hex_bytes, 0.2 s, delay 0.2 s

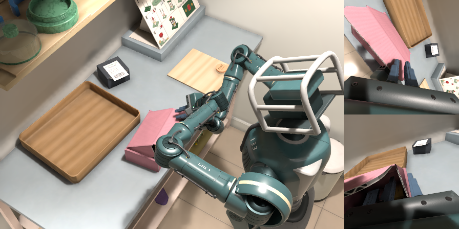R 9 1330 1082, -88 23 43, 45 6 89, 30. L 45 1236 1013, -66 69 29, -15 -50 85, 14. Base. Camera 2290, 1 77 63, 100 -1 0

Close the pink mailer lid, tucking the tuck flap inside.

81C8FC72F89A7AA7DDB91800800800800800800DF5800800800
